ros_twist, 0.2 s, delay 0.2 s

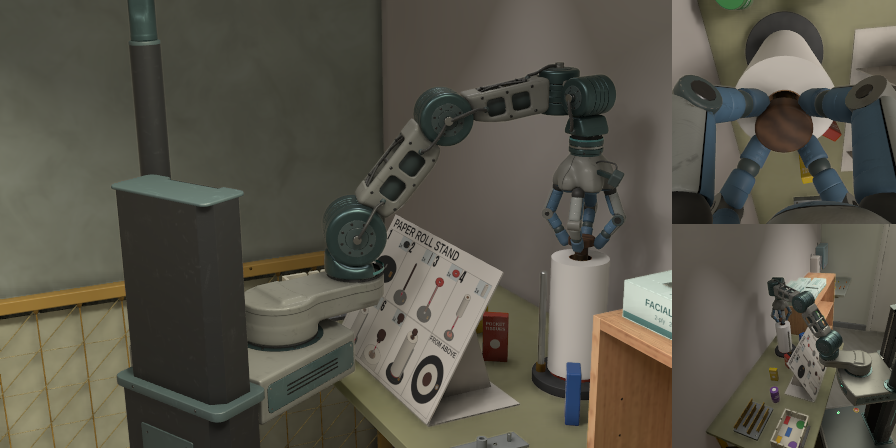R 448 -397 283, 1 0 -100, -20 98 0, 40, tips 0 -30 156, 30 0 156, 0 29 157, -29 0 157. Base. Camera -1121 -1092 808, 75 60 -28, 62 -78 -3

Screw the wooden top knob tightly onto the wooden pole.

twist: {linear: {x: 0.001, y: 0.000, z: 0.011}, angular: {x: 0.00, y: 0.00, z: 0.00}}
gripper: {position: 0.049}
thumb: {thumb_x: 0.000, thumb_y: -0.033, thumb_z: 0.006}
index: {index_x: 0.040, index_y: 0.000, index_z: 0.008}
middle: {middle_x: 0.000, middle_y: 0.048, middle_z: 0.008}
ring: {ring_x: -0.043, ring_y: 0.000, ring_z: 0.008}
cmd_vel: {linear: {x: 0.000, y: 0.000}, angular: {z: 0.00}}
